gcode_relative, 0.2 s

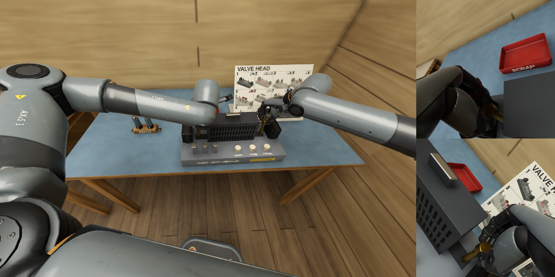R 630 -149 951, 0 -2 -100, 83 56 -1, 16, tips 16 33 122, 25 65 124, 6 66 124, -13 41 57. L 559 143 949, 1 -1 -100, -72 -70 0, 15, tips 15 -30 123, 25 -64 124, 6 -60 123, -13 -41 59. Camera 125 14 1357, 65 12 -75, 19 -98 0

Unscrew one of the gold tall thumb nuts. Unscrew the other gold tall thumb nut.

T1 G91 G1 X0.0 Y0.0 Z0.0 A0.3 B0.0 C16.0 S1.4
T1 M100 (thumb) -1.1 -7.7 4.0
T1 M100 (index) 0.9 5.4 1.9
T1 M100 (middle) 0.0 4.8 2.1
T2 G91 G1 X-0.5 Y-0.2 Z0.0 A0.0 B0.0 C16.2 S1.1
T2 M100 (thumb) -2.7 10.4 5.1
T2 M100 (index) 1.0 -5.2 2.0
T2 M100 (middle) 0.0 -3.0 2.0
T2 M100 (ring) 0.0 -1.0 -0.9
